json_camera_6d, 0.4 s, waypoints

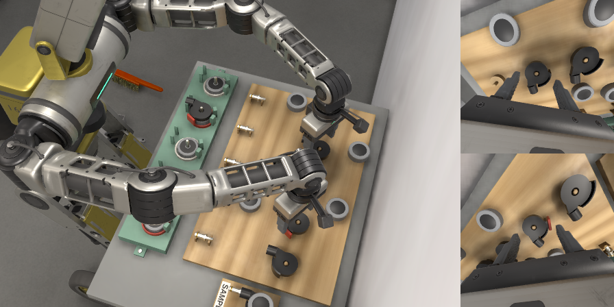R 145 138 1216, 0 53 85, -75 57 -35, 74. L 213 -29 1321, 0 53 85, -75 57 -35, 69. Base. Camera 1174, 0 -53 -85
{"right": {"position": [0.145, 0.138, 1.216], "rotation": [0.665, 0.634, -0.394, -0.747, 0.567, -0.347], "gripper": 0.074}, "left": {"position": [0.213, -0.029, 1.321], "rotation": [0.667, 0.632, -0.395, -0.745, 0.566, -0.353], "gripper": 0.069}, "base": [0.000, 0.000, 0.000]}

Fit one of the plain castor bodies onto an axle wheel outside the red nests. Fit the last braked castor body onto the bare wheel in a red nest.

{"right": {"position": [0.145, 0.153, 1.241], "rotation": [0.665, 0.634, -0.394, -0.747, 0.567, -0.347], "gripper": 0.074}, "left": {"position": [0.214, -0.014, 1.345], "rotation": [0.667, 0.631, -0.396, -0.745, 0.566, -0.352], "gripper": 0.069}, "base": [0.000, 0.000, 0.000]}
